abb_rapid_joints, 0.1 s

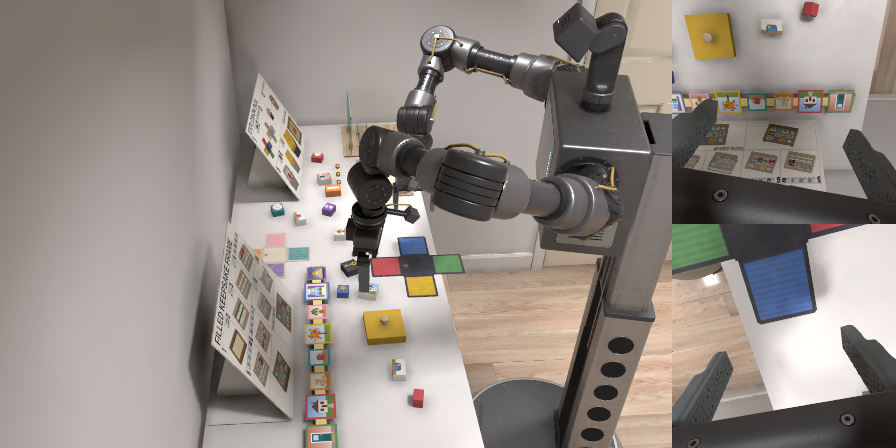R joints 95 30 -124 115 -59 -9 67, 444 -233 119, 0 0 -100, 97 23 0, 95. L joints 132 42 -128 111 -72 25 152, 488 341 368, 0 0 -100, 0 100 0, 110. Torso joints 828. Base. Camera 319 1438 1321, 17 -78 -60, -98 -19 -2
T_ROB_R: MoveAbsJ [95.2,30.3,-124.3,114.7,-59.2,-8.7,67.4], vmax, fine, tool0;
T_ROB_R: g_MoveTo 95.0;
T_ROB_L: MoveAbsJ [131.7,41.9,-127.9,110.6,-72.3,25.1,152.5], vmax, fine, tool0;
T_ROB_L: g_MoveTo 110.0;
Set_torso [828.3];
Set_base [0.0,0.0,0.0];

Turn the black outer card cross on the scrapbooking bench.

T_ROB_R: MoveAbsJ [93.6,30.0,-124.5,113.2,-58.4,-9.5,66.4], vmax, fine, tool0;
T_ROB_L: MoveAbsJ [131.6,41.9,-127.9,110.5,-72.3,25.2,152.4], vmax, fine, tool0;
